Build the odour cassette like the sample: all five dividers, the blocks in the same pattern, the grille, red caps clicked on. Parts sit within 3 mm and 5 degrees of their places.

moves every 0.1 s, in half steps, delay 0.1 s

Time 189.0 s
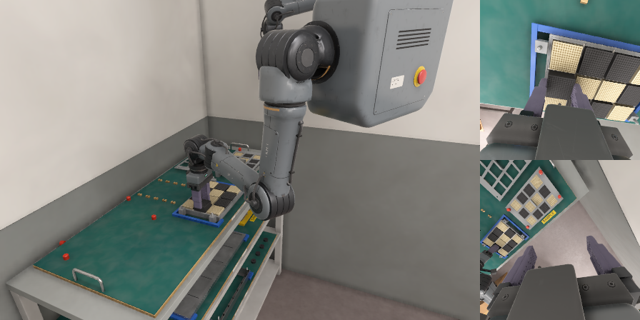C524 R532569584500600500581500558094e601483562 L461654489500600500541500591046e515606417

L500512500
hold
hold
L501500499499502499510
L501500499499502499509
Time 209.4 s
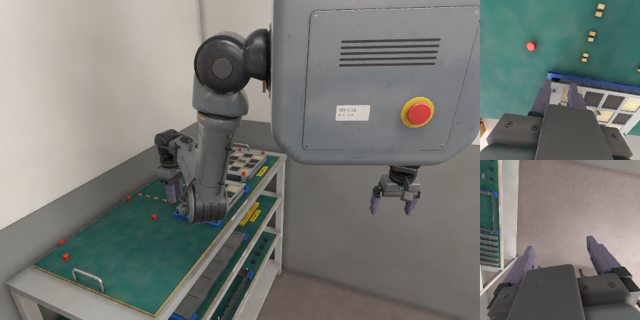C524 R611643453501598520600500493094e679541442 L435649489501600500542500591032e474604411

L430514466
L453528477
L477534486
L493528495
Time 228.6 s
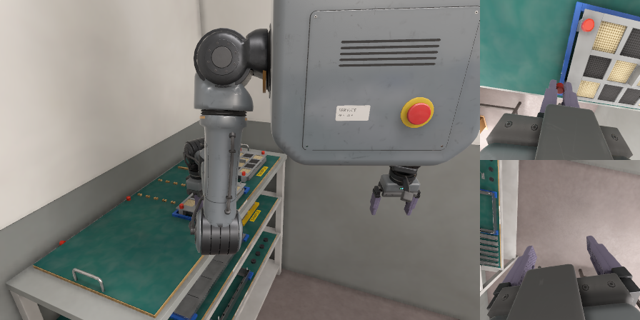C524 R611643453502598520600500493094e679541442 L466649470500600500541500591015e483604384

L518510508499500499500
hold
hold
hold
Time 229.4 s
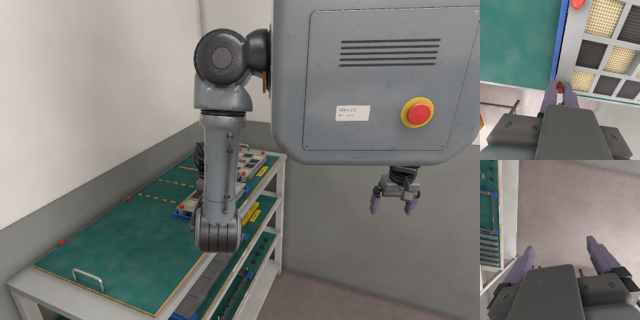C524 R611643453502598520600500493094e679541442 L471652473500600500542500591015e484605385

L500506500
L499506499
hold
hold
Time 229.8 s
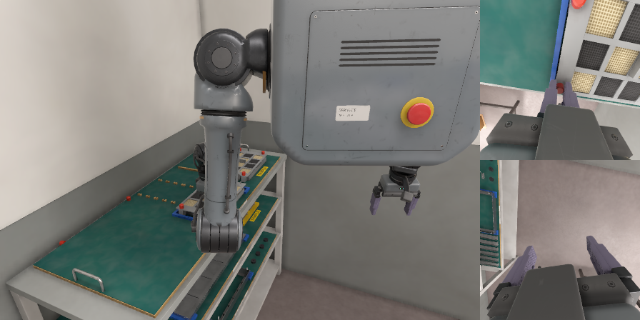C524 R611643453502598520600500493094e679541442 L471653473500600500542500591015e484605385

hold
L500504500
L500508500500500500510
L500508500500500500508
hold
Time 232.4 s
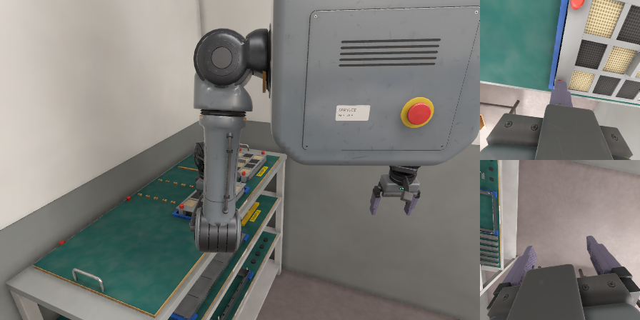C524 R611643453501598520600500493094e679541442 L471651473500600500542500591000e483605385

L499532499
hold
L499530499
L499514499
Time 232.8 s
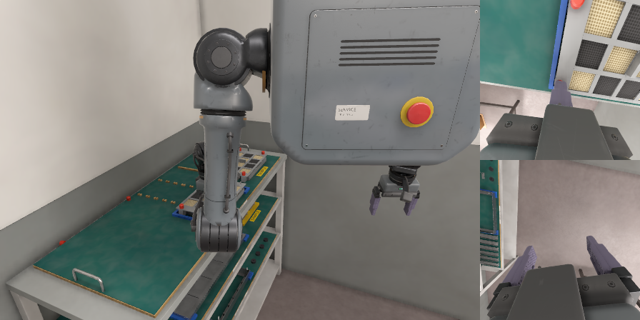C524 R611644453501598520600500493094e679541442 L471652473501600500542500591000e484605386

L499498499501500501523
L500494500
hold
L500498500
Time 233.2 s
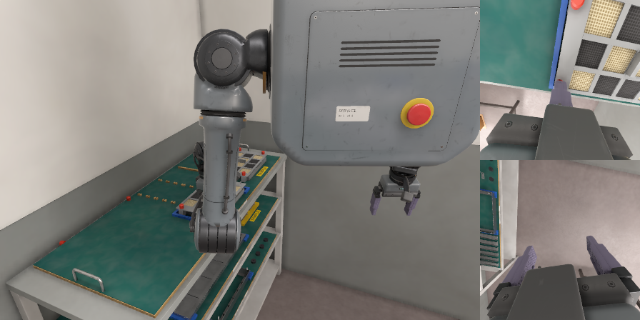C524 R611643453502598520600500493094e679541442 L471651473500600500542500591007e483605385

hold
hold
hold
L500510500
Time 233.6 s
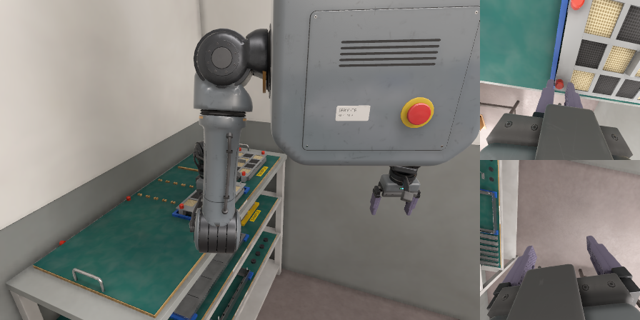C524 R611643453502598520600500493094e679541442 L471651473500600500542500591023e483605385

L500518500
L500516500
L499510501
hold
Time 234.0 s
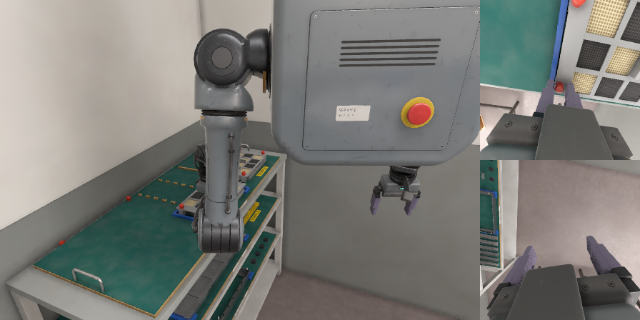C524 R611643453502598520600500493094e679541442 L471654473500600500542500591023e485605385

L500500500
L501500499500500500477
hold
L500500500
hold
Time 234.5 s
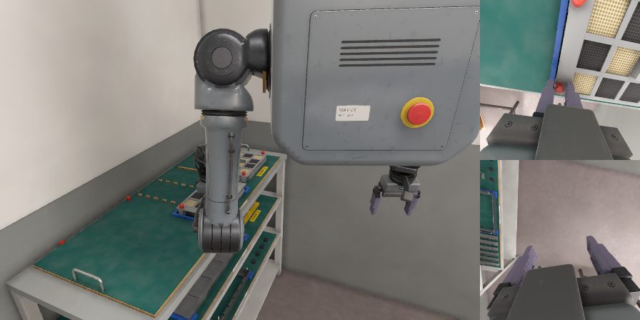C524 R611643453502598520600500493094e679541442 L471654473500600500542500591023e485605385

hold
hold
hold
L499496501
L499492501
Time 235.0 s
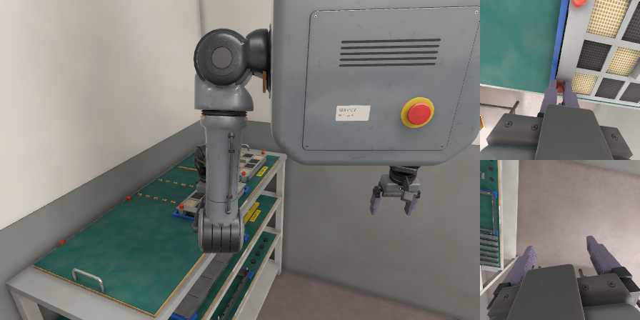C524 R611643453502598520600500493094e679541442 L471654473500600500542500591015e485605385

hold
hold
hold
L500500500
L500502500
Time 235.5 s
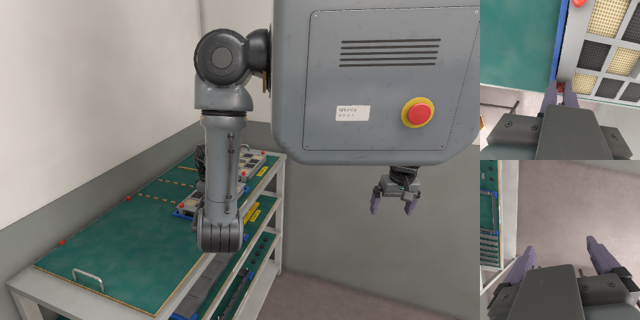C524 R611643453502598520600500493094e679541442 L471653473500600500542500591015e484605385

L500504500
L501502501500500500511
hold
hold
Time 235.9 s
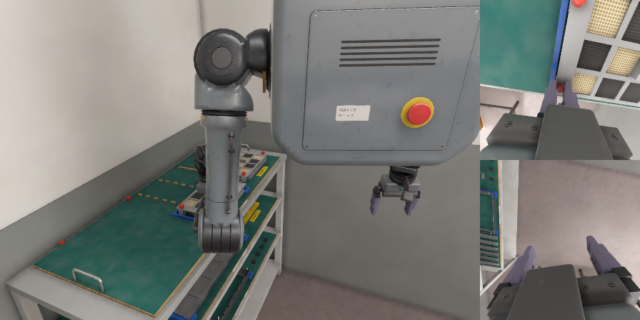C524 R611643453501598520600500493094e679541442 L471654473500600500542500591015e485605385

hold
L499500499500500500506
L496492501
L490482504
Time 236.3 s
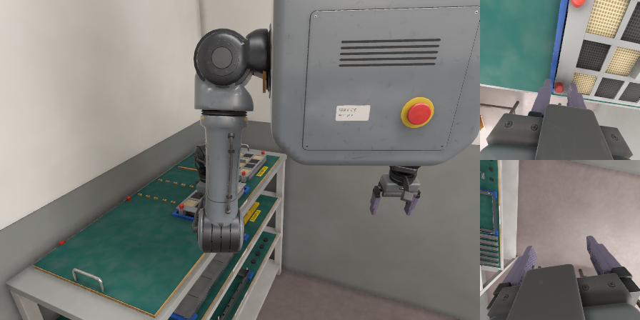C524 R611643453502598520600500493094e679541442 L471654473500600500542500591032e485605385

L471474515
L447474525501500501500
L426484537501500504500
L410496543502500506500
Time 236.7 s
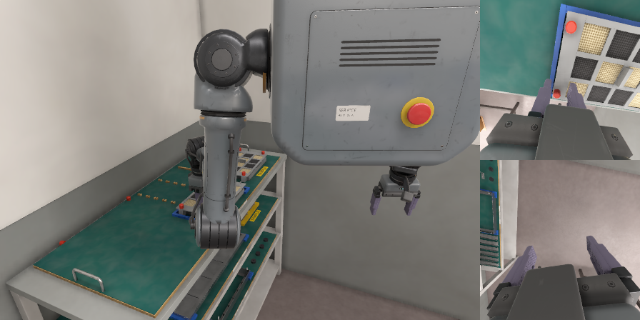C524 R611643453502598520600500493094e679541442 L460649478499600501542500591032e482605392

L402500547502500506500
L402500547502500506500
L402498547502500506500
L404498545504500507500
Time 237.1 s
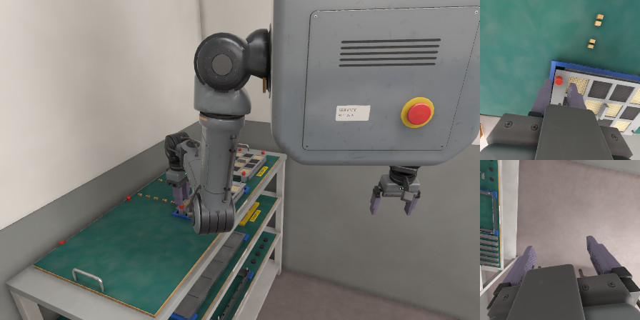C524 R611643453501598520600500493094e679541442 L441649487495600502542500591032e479605403

L402500547504500507500
L404500545502500506500
L402498547502500506500
L402498547504500507500
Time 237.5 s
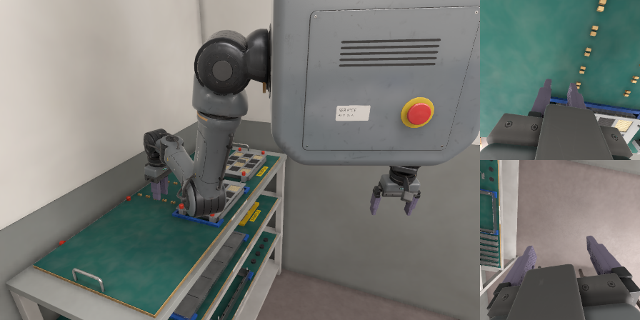C524 R611643453501598520600500493094e679541442 L417649498491599504542500591032e471601421

L402500547504500507500
L405500547502500506500
L408502544502500506500
L415506540502500506500
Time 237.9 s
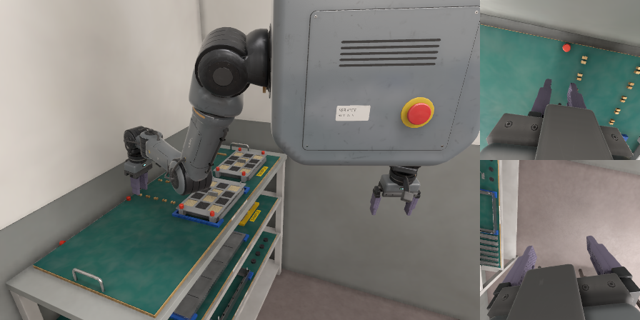C524 R611643453501598520600500493094e679541442 L396649509487599506542500591032e461592436

L437520529
L462530518501500504500
L485530508
L499524501
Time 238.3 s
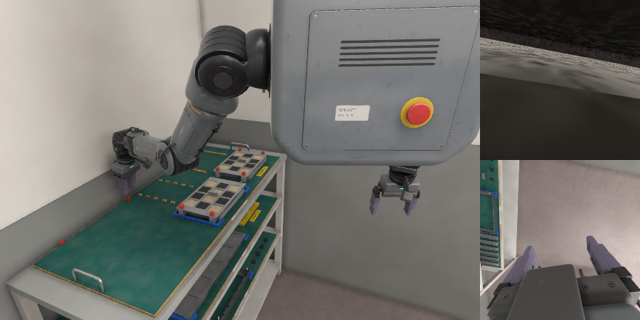C524 R611643453501598520600500493094e679541442 L387653513485599507542500591032e455586443

L500512500
hold
hold
hold
L500508500
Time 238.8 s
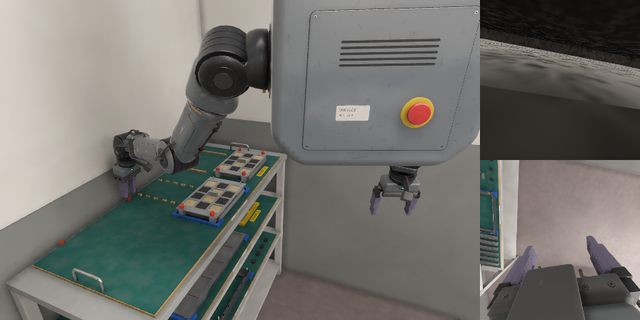C524 R611643453502598520600500493094e679541442 L387655513484599507542500591032e455585444

L499514501
L497520503
L496522504
L498520504
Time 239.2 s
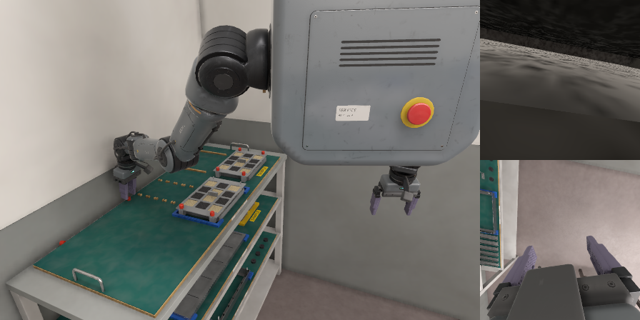C524 R611643453502598520600500493094e679541442 L386658514484599507542500591032e454584445

L499514501
L500506500
hold
L500500500500500500468
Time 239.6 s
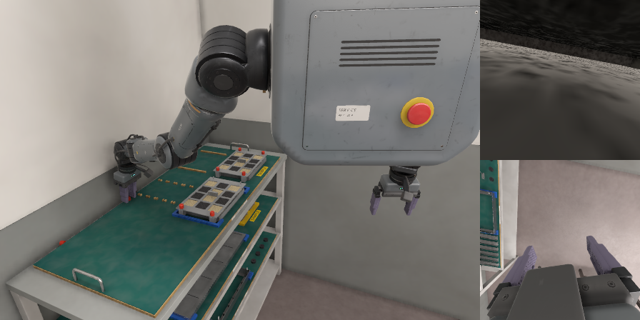C524 R611643453502598520600500493094e679541442 L386662514484599507542500591032e453582446

L500500500
hold
hold
hold
hold
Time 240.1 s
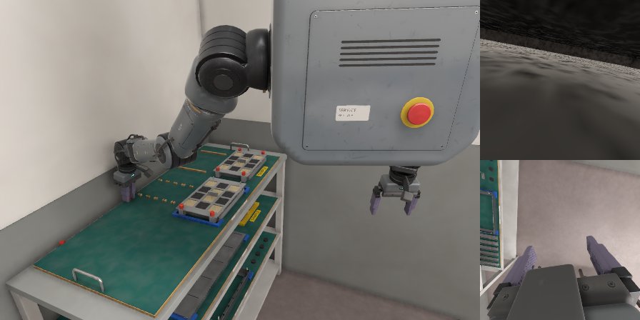C524 R611643453502598520600500493094e679541442 L386662514484599507542500591015e453582446

hold
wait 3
L500488500
L501474501
L507456502
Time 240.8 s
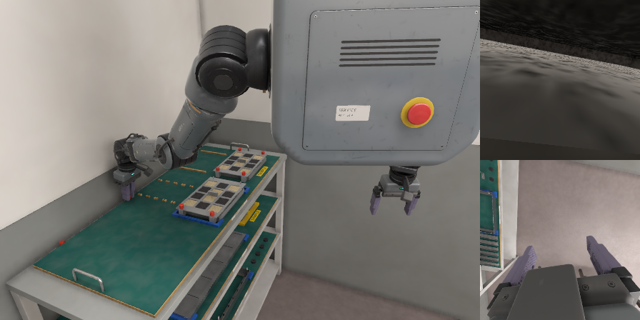C524 R611643453502598520600500493094e679541442 L386660514484598507542500591015e453583446

L515446502
L536454511
L560470519
L582486526
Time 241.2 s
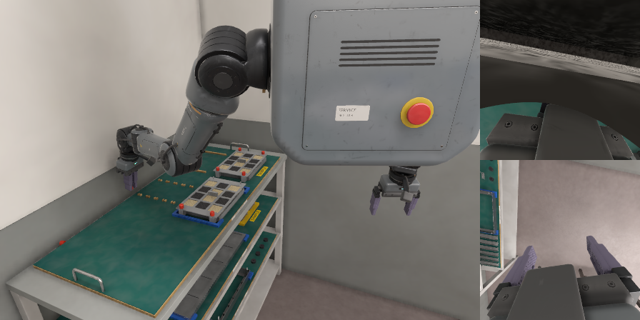C524 R611643453501598520600500493094e679541442 L392649516484598507542500591015e456586443

L593496530
L597500531
L597500531
L599502530
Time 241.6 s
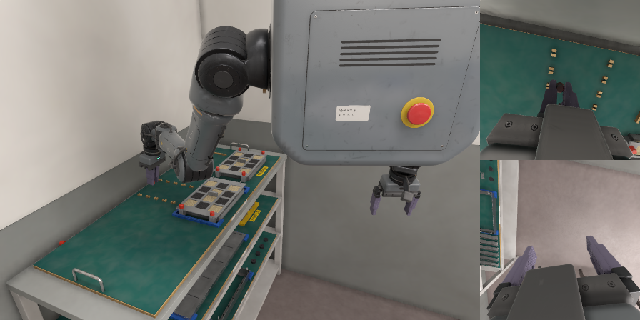C524 R611643453502598520600500493094e679541442 L412648522484598507542500591015e464591441

L599502530
L597500531
L599498533501500499500
L597500531
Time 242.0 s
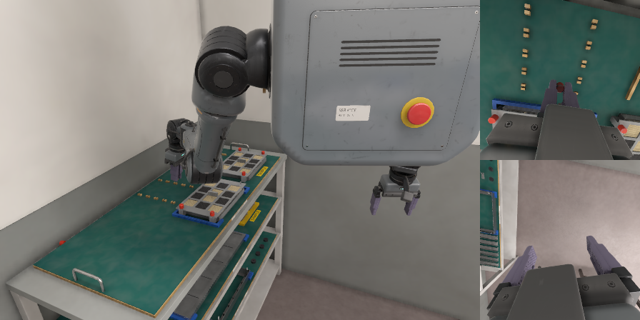C524 R611643453502598520600500493094e679541442 L434648529484598507542500591015e471593441

L597502531
L597502531
L594500531
L581504525
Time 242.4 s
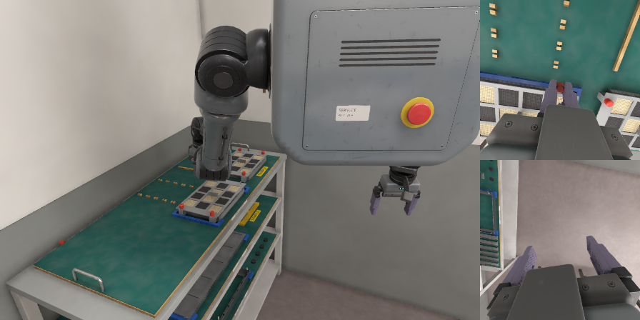C524 R611643453502598520600500493094e679541442 L456648536484598507542500591015e478593444

L563508519
L538510512
L515510505
hold
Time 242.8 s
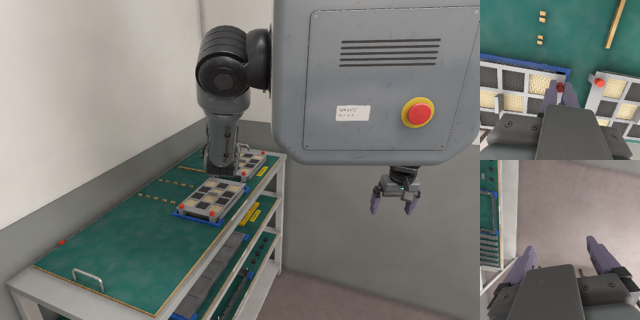C524 R611643453502598520600500493094e679541442 L467650540484599507542500591015e483591448

hold
L500500500
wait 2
L501502499
L501504499
L501504499
